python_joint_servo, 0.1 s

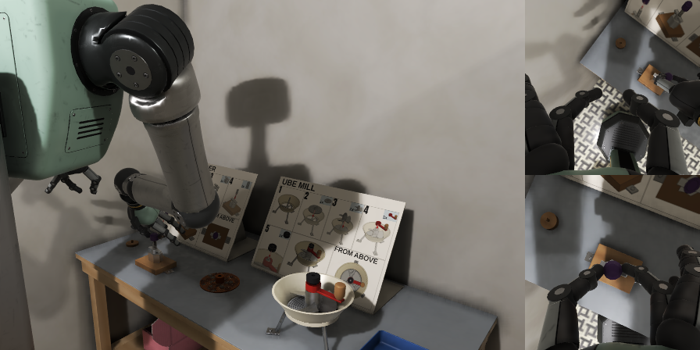R joints 29 0 -63 76 1 -72 148, 561 109 108, 51 6 -86, 9 -100 -1, 23, tips 0 -21 145, 23 87 140, 0 20 146, -23 88 140. L joints -9 -2 8 134 -18 -95 110, 473 272 264, 50 9 -86, 17 -98 0, 28, tips 0 24 145, 23 -103 129, 0 -22 147, -23 -102 129. Torso joints 921. Base. Camera -503 -610 621, 92 31 -25, 32 -95 0
right.servo_j([0.498, 0.003, -1.101, 1.329, 0.015, -1.260, 2.584])
right.gripper.move(0.023)
right.move_thumb(0.000, -0.021, 0.145)
right.move_index(0.023, 0.087, 0.140)
right.move_middle(0.000, 0.020, 0.146)
right.move_ring(-0.023, 0.088, 0.140)
left.servo_j([-0.162, -0.028, 0.137, 2.342, -0.317, -1.650, 1.913])
left.gripper.move(0.028)
left.move_thumb(0.000, 0.024, 0.145)
left.move_index(0.023, -0.103, 0.129)
left.move_middle(0.000, -0.022, 0.147)
left.move_ring(-0.023, -0.102, 0.129)
torso.move(0.921)
base.move(0.000, 0.000, 0.000)

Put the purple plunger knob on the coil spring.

right.servo_j([0.502, -0.003, -1.106, 1.322, 0.028, -1.268, 2.592])
right.gripper.move(0.008)
right.move_thumb(0.000, -0.018, 0.144)
right.move_middle(0.000, 0.016, 0.145)
right.move_ring(-0.023, 0.087, 0.140)
left.move_thumb(0.000, 0.023, 0.145)
left.move_middle(0.000, -0.022, 0.146)
left.move_ring(-0.023, -0.102, 0.130)
